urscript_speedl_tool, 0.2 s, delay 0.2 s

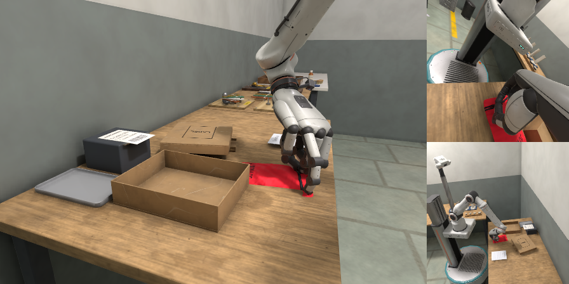R 201 276 578, -12 99 -7, 41 -2 -91, 0, tips 22 58 154, 27 73 156, 9 64 89, -17 141 171, -31 59 72. Base. Camera 283, 0 33 95, 100 -1 0

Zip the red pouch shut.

speedl(in_tool([0.012, -0.017, -0.002, 0.04, 0.02, 0.12]), a=5)
rq_move(255)
set_thumb([0.000, 0.000, 0.000])
set_index([0.000, 0.000, 0.000])
set_middle([0.000, 0.000, 0.000])
set_ring([0.016, -0.028, -0.005])
set_little([0.000, 0.000, 0.000])
set_base([0.000, 0.000, 0.00])
